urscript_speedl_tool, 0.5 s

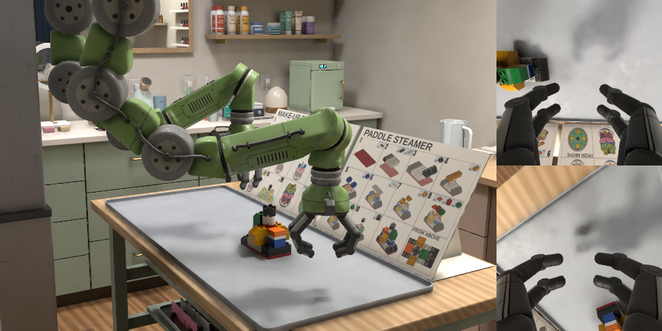R 154 449 1207, 0 100 0, -100 0 -1, 41, tips 18 -29 131, 18 29 130, -18 28 130, -18 -28 131. L -15 387 1591, 0 100 0, -50 0 87, 60, tips 18 38 147, 18 -38 147, -18 -38 146, -18 38 147. Base. Camera 1348, 0 21 98, 100 0 0

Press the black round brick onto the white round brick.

halt
